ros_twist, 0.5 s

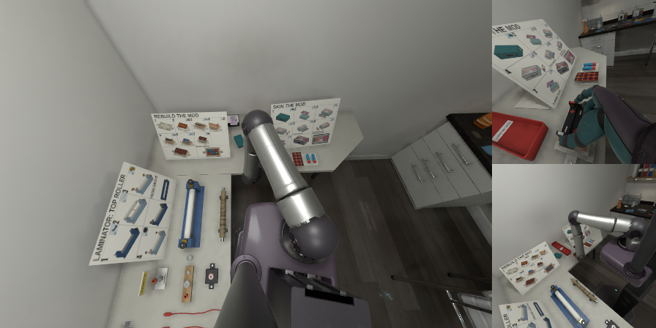R 505 116 881, 75 15 -64, 19 -98 -1, 51, tips 15 3 125, 15 93 126, 6 45 63, -10 42 56, -22 42 51. Base. Camera 5 165 1773, 45 7 -89, 16 -99 0

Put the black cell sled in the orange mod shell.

twist: {linear: {x: 0.001, y: -0.002, z: -0.006}, angular: {x: 0.00, y: 0.00, z: 0.00}}
gripper: {position: 0.036}
thumb: {thumb_x: 0.000, thumb_y: 0.000, thumb_z: 0.000}
index: {index_x: 0.000, index_y: 0.000, index_z: 0.000}
middle: {middle_x: 0.000, middle_y: 0.000, middle_z: 0.000}
ring: {ring_x: 0.000, ring_y: 0.000, ring_z: 0.000}
little: {little_x: 0.000, little_y: 0.000, little_z: 0.000}
cmd_vel: {linear: {x: 0.000, y: 0.000}, angular: {z: 0.000}}
